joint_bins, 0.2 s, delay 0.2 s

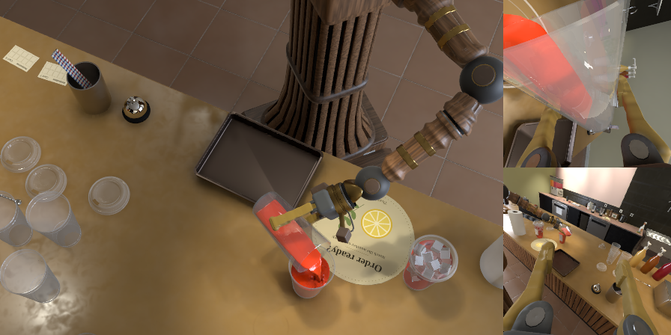R joints 147 70 38 132 13 -20 89, 394 -120 508, 28 95 -15, 96 -29 -1, 100. L joints 104 103 48 92 18 -11 155, 438 618 220, 91 -4 -42, 42 2 91, 85. Torso joints 600. Camera 655 1018 1468, -15 -40 -90, -93 37 -1

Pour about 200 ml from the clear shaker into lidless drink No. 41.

128 128 128 128 128 128 128 255 134 129 124 135 124 146 114 189 128
